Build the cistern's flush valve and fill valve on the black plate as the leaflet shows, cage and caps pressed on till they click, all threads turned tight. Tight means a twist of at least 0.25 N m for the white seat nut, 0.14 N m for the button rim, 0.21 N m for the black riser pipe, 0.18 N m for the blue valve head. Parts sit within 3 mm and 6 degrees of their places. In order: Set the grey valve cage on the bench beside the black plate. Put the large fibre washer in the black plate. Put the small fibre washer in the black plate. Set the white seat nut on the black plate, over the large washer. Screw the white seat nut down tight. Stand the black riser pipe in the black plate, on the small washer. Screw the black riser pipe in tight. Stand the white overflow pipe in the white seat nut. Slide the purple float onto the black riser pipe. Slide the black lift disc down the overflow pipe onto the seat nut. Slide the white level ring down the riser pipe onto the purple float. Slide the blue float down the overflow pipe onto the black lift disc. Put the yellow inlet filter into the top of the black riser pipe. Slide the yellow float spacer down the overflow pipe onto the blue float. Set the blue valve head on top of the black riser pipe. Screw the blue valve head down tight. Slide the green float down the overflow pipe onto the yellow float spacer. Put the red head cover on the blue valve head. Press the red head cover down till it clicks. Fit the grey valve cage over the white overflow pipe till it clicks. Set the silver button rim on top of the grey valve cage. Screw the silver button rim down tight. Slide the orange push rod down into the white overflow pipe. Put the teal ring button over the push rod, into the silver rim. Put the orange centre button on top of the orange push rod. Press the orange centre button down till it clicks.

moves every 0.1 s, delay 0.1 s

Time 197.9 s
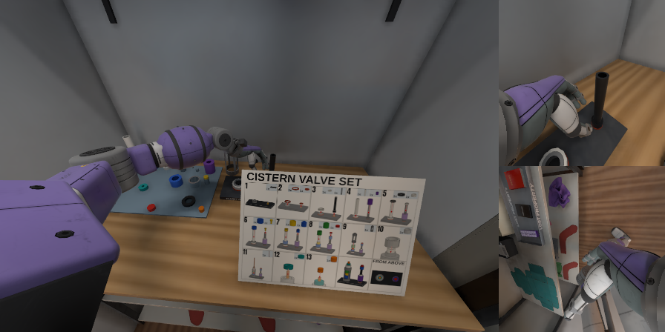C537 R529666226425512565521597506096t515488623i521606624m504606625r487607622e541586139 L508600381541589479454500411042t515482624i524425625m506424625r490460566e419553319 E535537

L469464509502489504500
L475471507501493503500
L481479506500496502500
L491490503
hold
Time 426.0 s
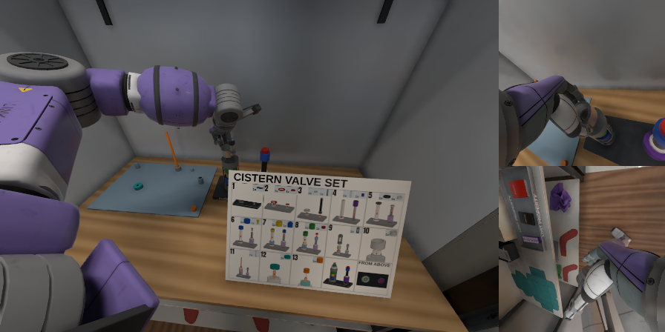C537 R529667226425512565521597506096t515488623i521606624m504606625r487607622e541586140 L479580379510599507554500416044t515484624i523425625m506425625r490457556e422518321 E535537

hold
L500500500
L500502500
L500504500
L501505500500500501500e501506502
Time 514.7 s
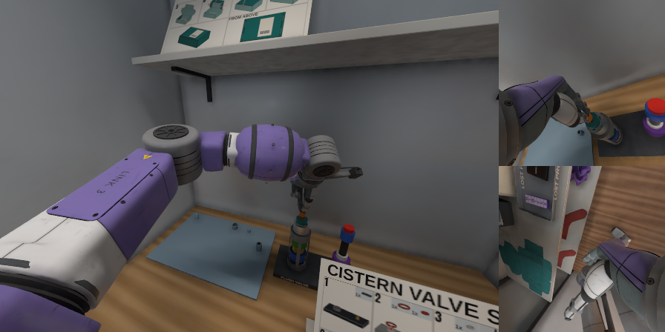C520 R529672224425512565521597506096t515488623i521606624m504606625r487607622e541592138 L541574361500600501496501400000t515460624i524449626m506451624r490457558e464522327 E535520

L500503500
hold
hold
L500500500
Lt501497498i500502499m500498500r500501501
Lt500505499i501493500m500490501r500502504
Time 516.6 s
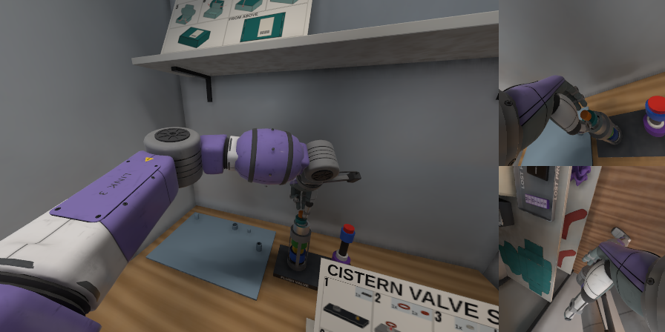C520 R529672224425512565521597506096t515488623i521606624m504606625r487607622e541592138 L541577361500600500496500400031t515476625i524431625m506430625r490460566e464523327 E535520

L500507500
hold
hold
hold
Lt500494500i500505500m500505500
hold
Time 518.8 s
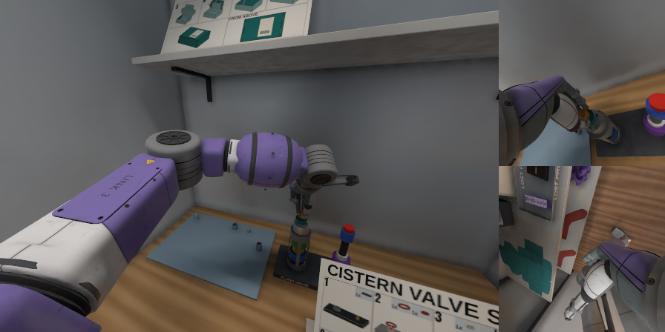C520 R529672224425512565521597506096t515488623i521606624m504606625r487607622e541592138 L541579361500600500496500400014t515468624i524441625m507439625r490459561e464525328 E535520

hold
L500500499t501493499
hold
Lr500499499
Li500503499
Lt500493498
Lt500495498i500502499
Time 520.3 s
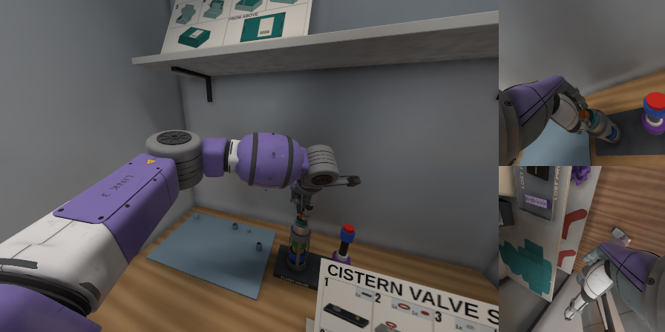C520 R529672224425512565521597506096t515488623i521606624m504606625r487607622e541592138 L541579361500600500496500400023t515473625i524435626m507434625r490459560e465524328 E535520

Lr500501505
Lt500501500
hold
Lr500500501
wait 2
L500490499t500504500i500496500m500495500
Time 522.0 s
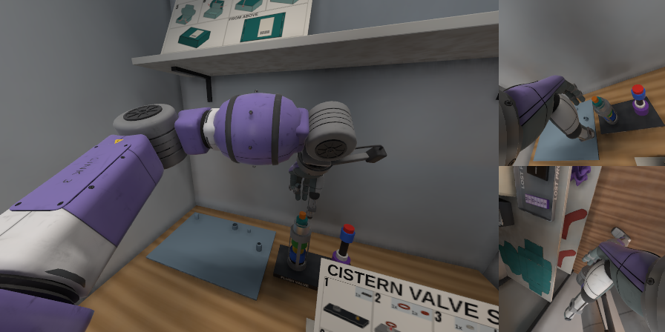C520 R529672224425512565521597506096t515488623i521606624m504606625r487607622e541592138 L534558341500600500496500400060t515491625i524416626m506415626r490460566e458513325 E535520

L499498497e498497499
Le500500500
hold
hold
hold
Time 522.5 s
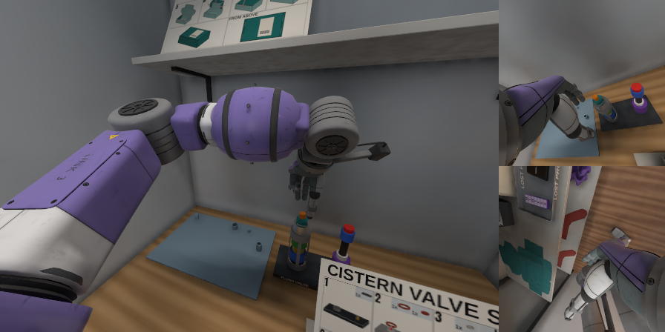C520 R529672224425512565521597506096t515488623i521606624m504606625r487607622e541592138 L533557339500600500496500400060t515491625i524416626m506415626r490460566e457511324 E535520

hold
hold
hold
hold
hold
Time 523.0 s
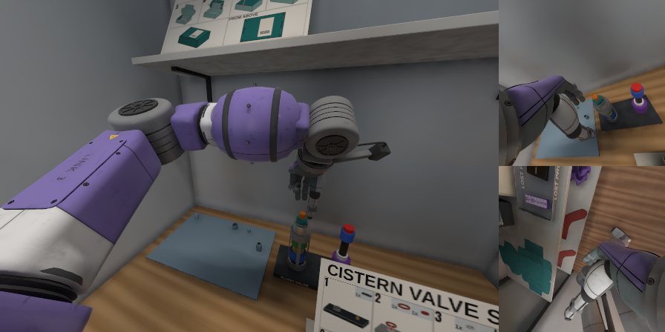C520 R529672224425512565521597506096t515488623i521606624m504606625r487607622e541592138 L533557339500600500496500400060t515491625i524416626m506415626r490460566e457511324 E535520

done
